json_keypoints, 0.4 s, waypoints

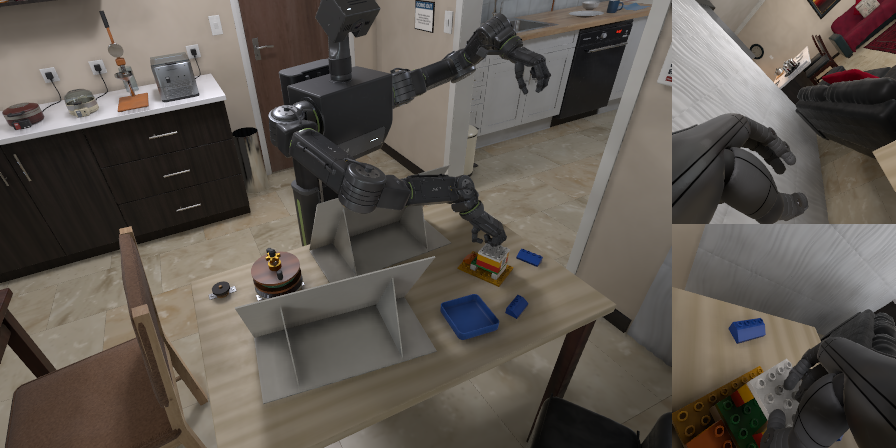R 514 124 87, 0 0 -100, 85 53 0, 12, tips 14 22 91, 14 57 92, 5 37 62, -8 34 55, -18 33 50. L 430 370 450, 34 0 -94, -94 0 -34, 26, tips 12 -20 105, 20 -59 105, 5 -58 105, -9 -34 56, -18 -32 50. Base. Camera 989 -716 817, -67 47 -57, 61 78 -8
{"right": {"points": [514.3, 124.3, 207.5, 500.4, 115.2, 87.6, 528.0, 132.3, 87.4], "thumb": [13.8, 21.6, 90.8], "index": [14.2, 56.7, 91.7], "middle": [5.5, 36.6, 62.4], "ring": [-8.1, 33.7, 55.4], "little": [-17.8, 32.8, 49.8]}, "left": {"points": [389.4, 370.6, 562.9, 408.5, 370.1, 442.2, 452.1, 369.9, 457.9], "thumb": [12.2, -19.6, 104.6], "index": [20.3, -58.6, 105.2], "middle": [5.4, -58.5, 104.8], "ring": [-8.5, -33.9, 55.6], "little": [-18.2, -32.5, 49.8]}, "base": [0.0, 0.0, 0.000]}

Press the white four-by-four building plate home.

{"right": {"points": [515.5, 123.9, 199.8, 501.3, 114.6, 79.9, 529.4, 132.1, 79.7], "thumb": [13.9, 21.5, 90.8], "middle": [5.5, 36.6, 62.5], "ring": [-8.1, 33.8, 55.5], "little": [-17.6, 32.7, 49.9]}, "left": {"points": [389.4, 370.4, 562.8, 408.3, 370.1, 442.1, 452.3, 369.9, 458.0], "thumb": [12.4, -18.9, 104.6], "index": [20.6, -59.3, 105.2], "middle": [5.5, -58.4, 104.8], "little": [-18.0, -32.4, 49.8]}}
